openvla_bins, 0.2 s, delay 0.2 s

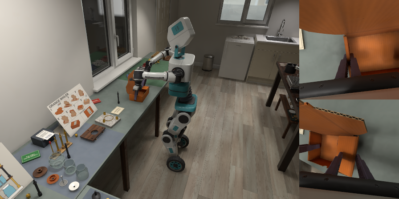R -75 -149 2190, -26 95 16, 27 -9 96, 46. L -145 -11 2036, -16 83 54, 30 -48 82, 9. Base. Camera 1064, 1 -86 -51

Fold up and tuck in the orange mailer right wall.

128 134 130 142 130 125 86 128 128 128 128 128 128 0 128 128 128
